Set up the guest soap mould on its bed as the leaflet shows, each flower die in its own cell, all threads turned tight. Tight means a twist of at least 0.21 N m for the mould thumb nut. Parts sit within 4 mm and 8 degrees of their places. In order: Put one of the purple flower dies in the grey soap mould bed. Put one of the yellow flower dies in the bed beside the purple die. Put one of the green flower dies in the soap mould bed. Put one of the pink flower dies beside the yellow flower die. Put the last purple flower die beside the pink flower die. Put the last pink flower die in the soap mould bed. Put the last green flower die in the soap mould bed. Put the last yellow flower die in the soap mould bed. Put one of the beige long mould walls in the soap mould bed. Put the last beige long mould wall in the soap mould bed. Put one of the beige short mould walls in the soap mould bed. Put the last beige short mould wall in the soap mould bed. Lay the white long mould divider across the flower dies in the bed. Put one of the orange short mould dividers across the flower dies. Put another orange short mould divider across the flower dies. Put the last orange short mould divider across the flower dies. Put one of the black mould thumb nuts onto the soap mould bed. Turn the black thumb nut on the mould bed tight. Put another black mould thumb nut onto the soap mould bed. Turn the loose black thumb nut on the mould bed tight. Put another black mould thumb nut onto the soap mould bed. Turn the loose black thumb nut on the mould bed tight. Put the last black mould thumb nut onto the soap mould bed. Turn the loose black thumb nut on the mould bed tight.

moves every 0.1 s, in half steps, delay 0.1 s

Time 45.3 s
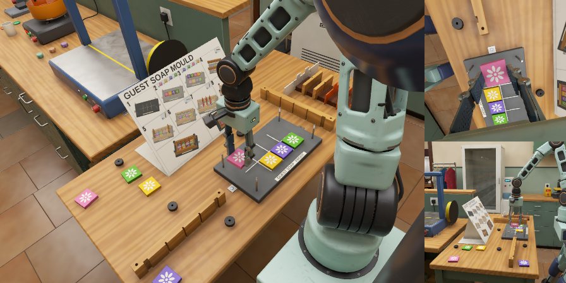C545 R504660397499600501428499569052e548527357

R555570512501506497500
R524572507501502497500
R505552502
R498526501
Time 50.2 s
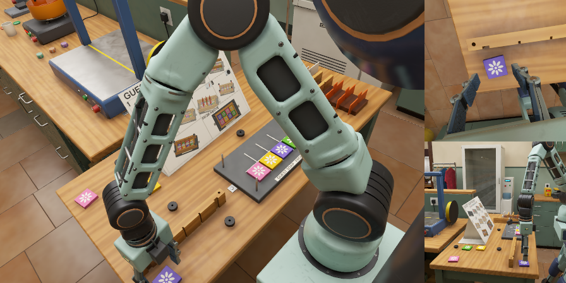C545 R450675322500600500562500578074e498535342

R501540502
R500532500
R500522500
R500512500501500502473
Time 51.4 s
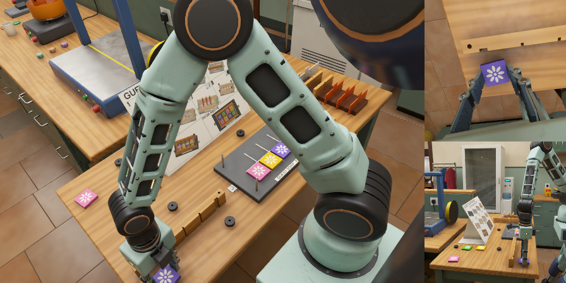C545 R451679323499600500562500578052e496537341

R539432567499502498500
R552452592499504498500
R558468605
R562476610500504500500
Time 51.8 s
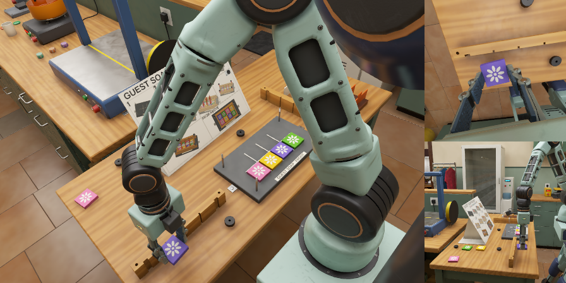C545 R459665336499600500564500577052e514528344

R563484607502506499500
R563488607
R561488606501504497500
R562486610501504497500
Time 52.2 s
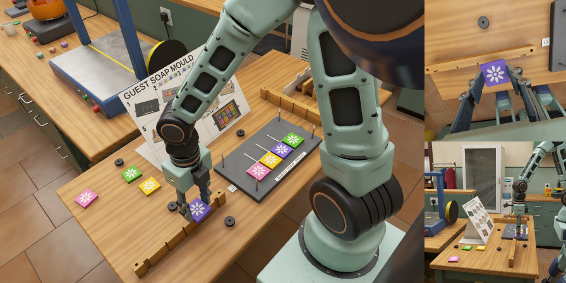C545 R473661360499600500566501575052e527524344

R561488608502504499500
R564488609502504499500e531504523
R564488609502504499500
R562492610502504499500
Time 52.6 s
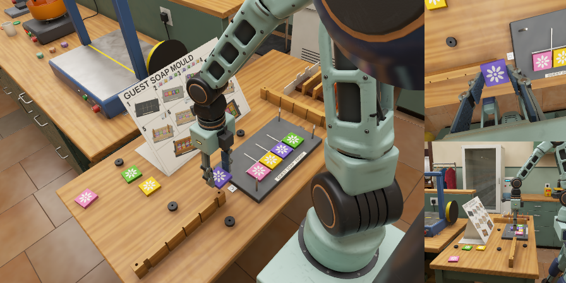C545 R486659380499600499568501573052e535524348

R560506604501504497500
R556524599501504497500
R541554573502504499500
R522576539
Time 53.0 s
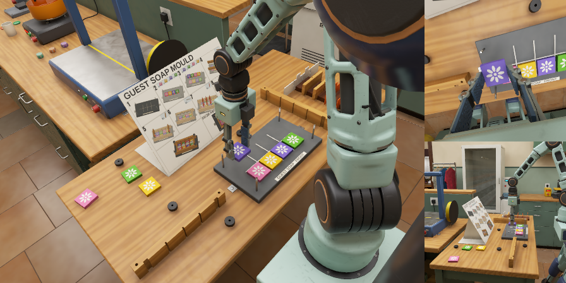C545 R502660405500600499571501570052e540528358

R507570513
R498548501
R497524497
hold
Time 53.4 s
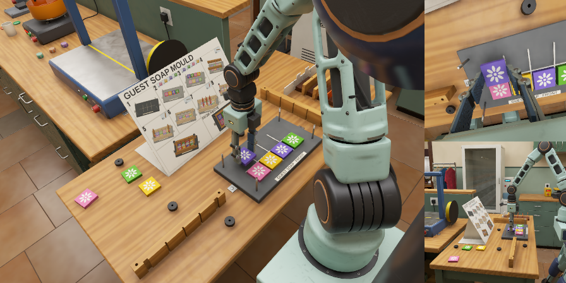C545 R505674411500600500572500570052e538534370

hold
R500500500
R500502500
R499512498
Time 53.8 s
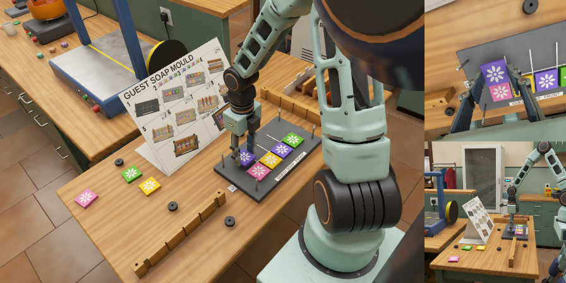C545 R505675410500600500572500570052e538535371

R499522498
R500522500
R500516500
hold
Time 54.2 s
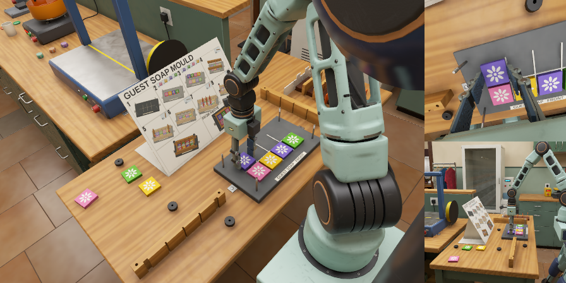C545 R505679410500600500572500570052e536536373

hold
hold
R500500500500500500510
R500500500500500500506
hold
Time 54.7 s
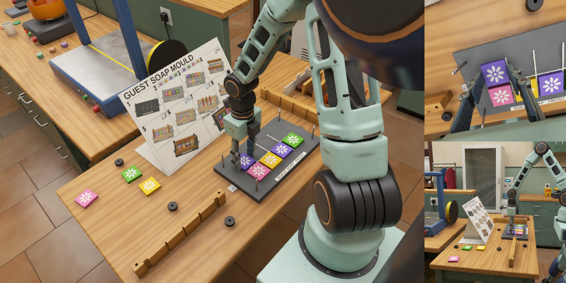C545 R505679410500600500572500570052e536537374

hold
R500496500
R500478500e512490487
R500454500e519478470
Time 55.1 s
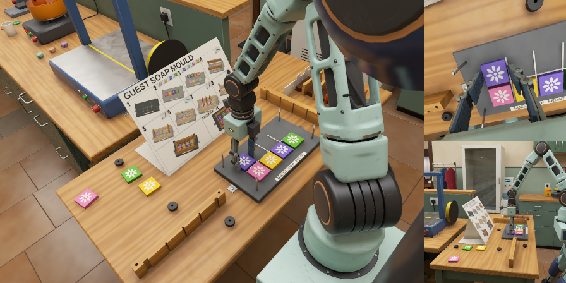C545 R505679410500600500572500570058e536537373

R497424499e523466450
R484406497e517462439
R445426490500498500500e495476455
R402460480503496501516e470496487
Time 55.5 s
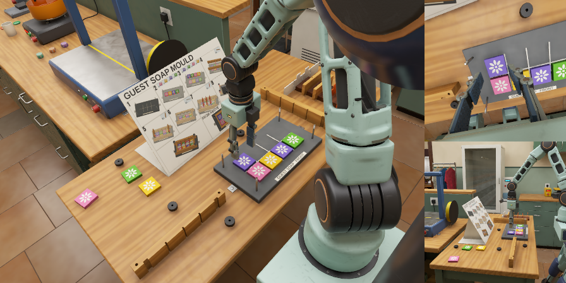C545 R503664410500600500572500570058e540530363

R377490476503496501500e455510510
R374504474501496504500
R374512473501494504500
R374512473504494505500
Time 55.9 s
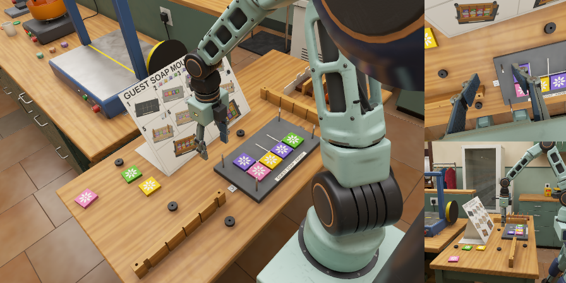C545 R479659406499600502570499572074e531532364

R374510473504494505500
R374508473502494506500
R374510473502496506500
R376512474504496505500
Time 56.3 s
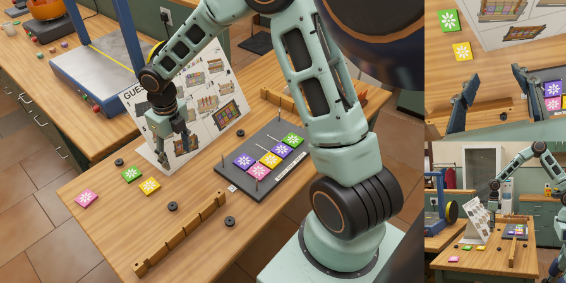C545 R451661400496600504566500575074e516538368

R376512474504494505500
R374510474502494506500e428554506
R377512476502494506500e427558503
R377514476504494505500e423562493
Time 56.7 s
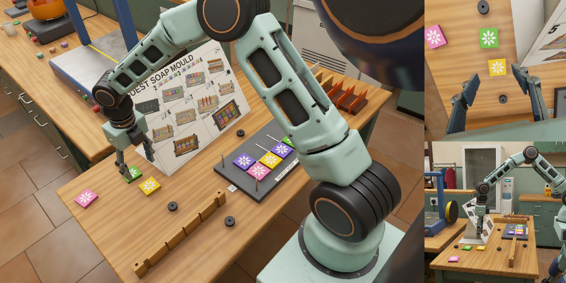C545 R427663396494600505564500577074e499549370

R374518474504494505500
R379522475504496505500
R388526478504496505500
R404528481504496505500
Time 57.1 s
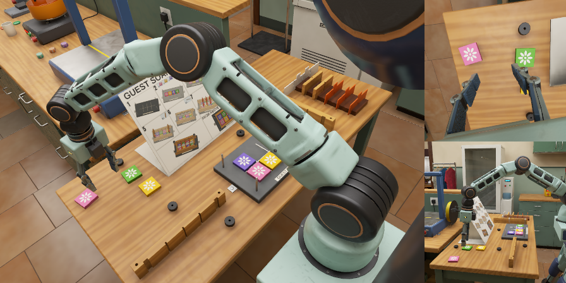C545 R396667390491599507560500580074e481566367

R434530487
R464528494501498504500
R485516499
hold
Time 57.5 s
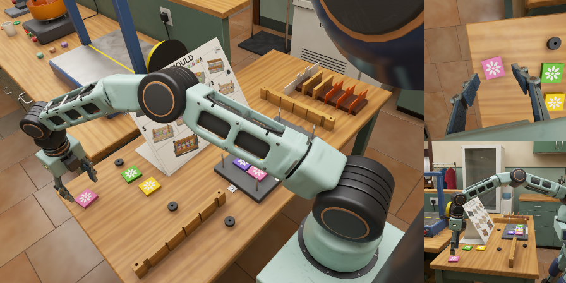C545 R380673387490599508558499581074e470581362

R499500503
R501500502
R501504502
R498516501
